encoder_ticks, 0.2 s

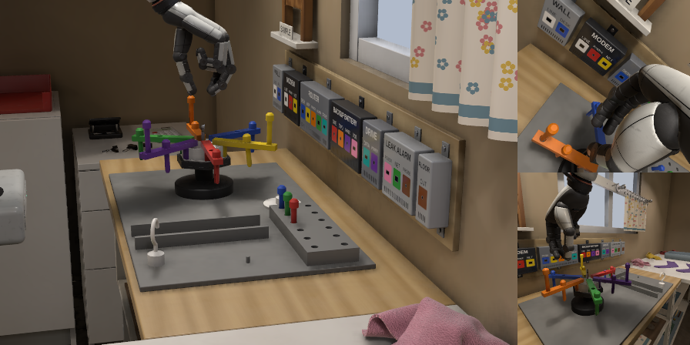R joints -15 -5 114 -28 44 14, 584 120 228, -3 -3 -100, 100 -1 -3, 23, tips 22 44 176, 34 89 178, 9 88 178, -14 57 92, -30 55 85. Torso joints 443. Base. Camera 243 -1760 583, 23 93 -28, 97 -24 0
1877,1995,3340,1727,2552,2205,23,22,44,176,34,89,178,9,88,178,-14,57,92,-30,55,85,443,0,0,2048

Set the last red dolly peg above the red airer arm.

1941,1999,3345,1732,2533,2200,23,22,45,176,34,89,178,9,88,178,-14,57,93,-30,56,84,443,0,0,2048
